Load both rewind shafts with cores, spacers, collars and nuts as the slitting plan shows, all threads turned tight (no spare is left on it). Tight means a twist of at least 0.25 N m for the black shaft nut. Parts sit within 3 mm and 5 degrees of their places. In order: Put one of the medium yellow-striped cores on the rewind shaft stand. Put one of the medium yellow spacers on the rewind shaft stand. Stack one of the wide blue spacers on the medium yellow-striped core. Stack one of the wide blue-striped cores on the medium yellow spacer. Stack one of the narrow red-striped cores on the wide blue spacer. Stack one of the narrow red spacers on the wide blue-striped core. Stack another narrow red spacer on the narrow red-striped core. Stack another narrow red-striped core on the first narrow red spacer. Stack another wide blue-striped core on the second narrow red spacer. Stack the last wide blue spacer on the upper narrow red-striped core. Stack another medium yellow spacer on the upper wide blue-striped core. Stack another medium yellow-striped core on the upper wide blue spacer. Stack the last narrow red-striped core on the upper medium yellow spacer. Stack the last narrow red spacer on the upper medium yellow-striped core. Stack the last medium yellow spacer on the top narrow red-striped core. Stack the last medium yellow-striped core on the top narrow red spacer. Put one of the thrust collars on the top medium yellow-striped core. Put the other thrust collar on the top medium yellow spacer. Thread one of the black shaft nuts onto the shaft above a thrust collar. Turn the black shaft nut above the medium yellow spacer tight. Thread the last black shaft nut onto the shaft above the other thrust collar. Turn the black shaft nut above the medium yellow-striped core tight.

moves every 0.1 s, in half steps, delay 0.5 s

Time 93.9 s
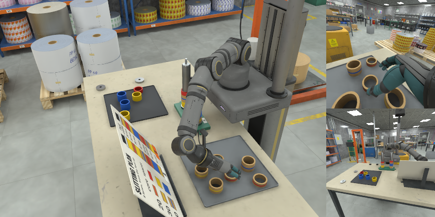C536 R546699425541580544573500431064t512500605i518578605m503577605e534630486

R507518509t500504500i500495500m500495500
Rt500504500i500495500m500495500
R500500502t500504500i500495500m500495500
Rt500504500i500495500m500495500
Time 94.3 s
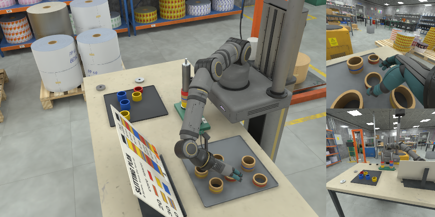C536 R549706427541580544573500431064t512501605i518578605m503577605e533631486

Rt500504500i500495500m500495500
Rt500504500i500495500m500495500
Rt500499500i500495500m500500499
Rt500503500i500498500m500499500
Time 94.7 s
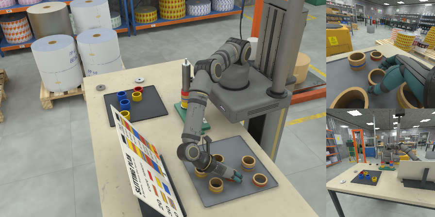C536 R550711429541580544573500431053t513505605i518571605m503571605e533632486

Rt500512499i500494499m500496499
Rt501521498i499490498m500493499
Rt501522496i499488497m500493498
R500494502t502523496i499486497m500491498
R497472506
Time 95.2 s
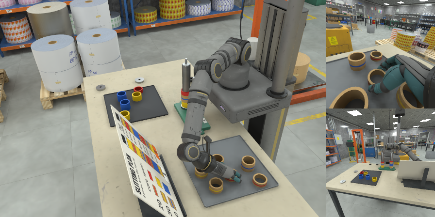C536 R550711429541580544573500431046t513507605i518565606m503567605e533632486

R494442511500502500500e499446508
R486414530500504500500
R477396551500508500500
R468392570500510498500
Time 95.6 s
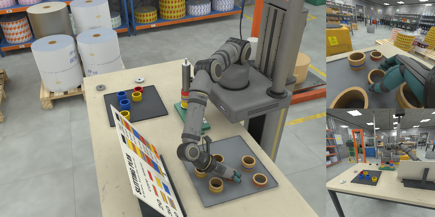C536 R550711429541580544573500431043t513510605i517564605m503566605e533632486

R465392580500512498500
R464396586500514498500
R464398588502516500500
R466398590502516498500
